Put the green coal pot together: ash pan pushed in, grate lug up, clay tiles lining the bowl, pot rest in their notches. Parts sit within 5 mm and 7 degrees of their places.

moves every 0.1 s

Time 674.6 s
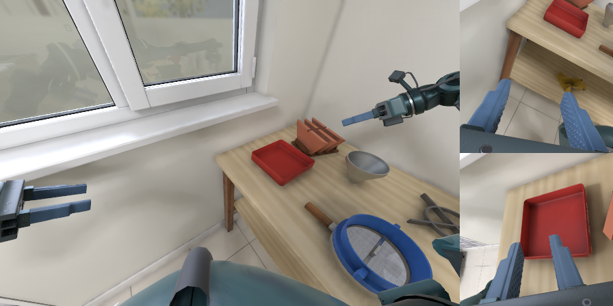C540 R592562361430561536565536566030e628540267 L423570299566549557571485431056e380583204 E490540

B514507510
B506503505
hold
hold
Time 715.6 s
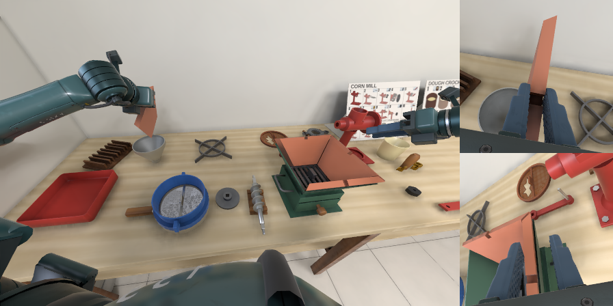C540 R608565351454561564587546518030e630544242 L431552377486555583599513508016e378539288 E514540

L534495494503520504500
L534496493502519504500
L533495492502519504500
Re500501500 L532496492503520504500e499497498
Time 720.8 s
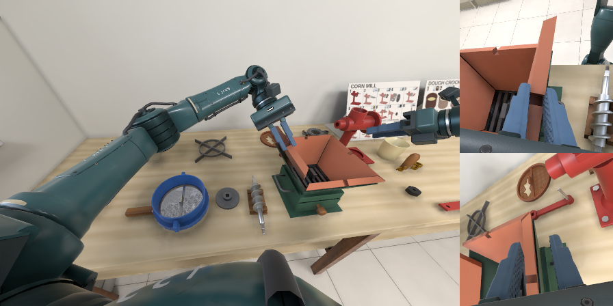C540 R608565351454561564587546518030e630544242 L542566333543565437413549490016e457545324 E514540

L505526501
L506523501
L506518501
L505515501
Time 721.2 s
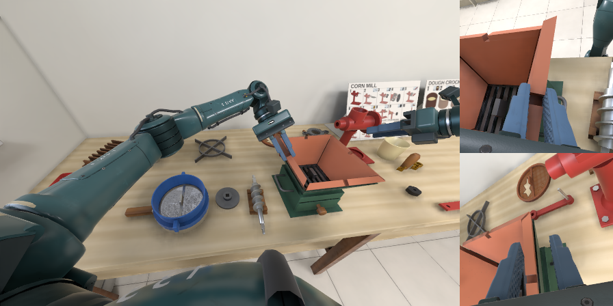C540 R608564351454561564587546518030e630544242 L544577334543565437413549490016e459548323 E514540

L504511501
L503508500
L502506500
L501505500
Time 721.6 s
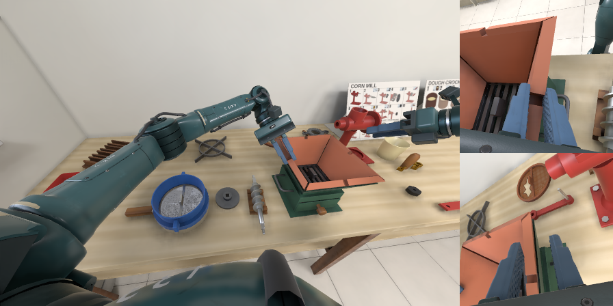C540 R608564351454561565587546518030e630544242 L546580334544564437414549490016e461550323 E514540

R500500500
hold
hold
L500500501500500500500
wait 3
L500499500
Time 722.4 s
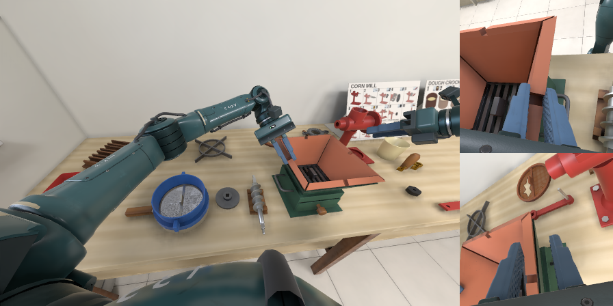C540 R608564351454561564587546518030e630544242 L546580334544565438414549490016e461550323 E514540

hold
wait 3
R507498493502499497500 L500500500500500500514
R515498486504498494500 L500499501
R522501480505498493500 L498491503
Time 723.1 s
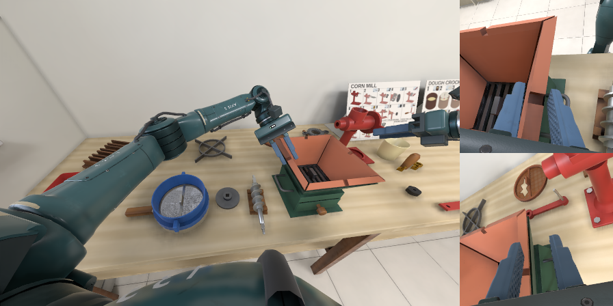C540 R612564347457561566589540521030e631544239 L546580334544565438414549490030e461550323 E514540

R525506479505498493500 L496482505
R521508482504499494500 L494474508
R515507488502499495500 L494470509
R508504494 L492472509498495500500
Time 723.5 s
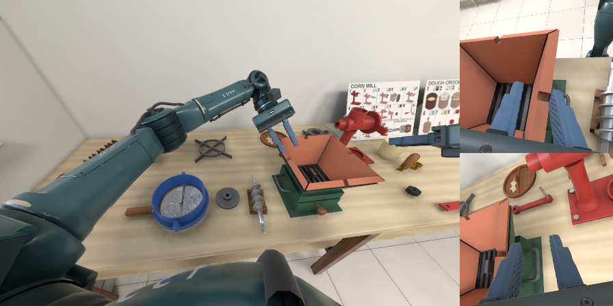C540 R620567341460562568592532524030e632544230 L544569337544565438414549490030e462544323 E514540

L490478510497490500500
L488488510496485500500
R499499500501500500500 L489497510496482499500
L489505509495481499500
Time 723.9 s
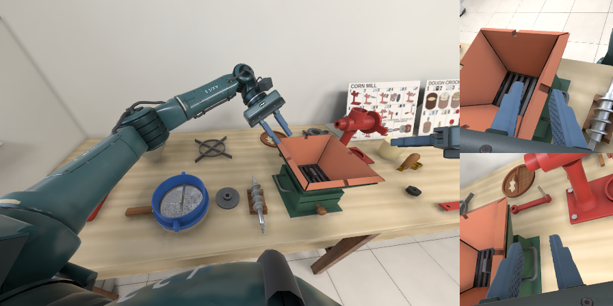C540 R620567341461561569592532524030e632544229 L539565341558561446419549468030e451545325 E514540

R500500500500500500500 L489507509495481499500
L489508509495481499500
L489509510495481499500
L489510510495481500500
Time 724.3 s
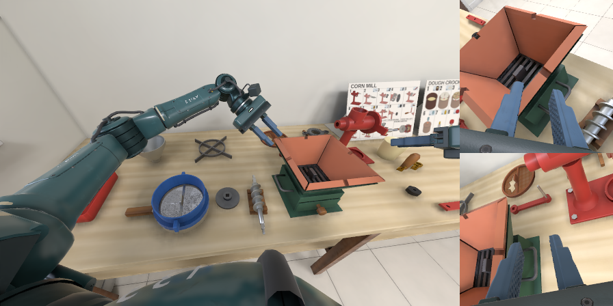C540 R620567341460561568592532524030e632544229 L535568345572557460432546444030e436550324 E514540

L489511510495481500500
L488511510495481499500
L487511511496482499500
L485511512495482499500
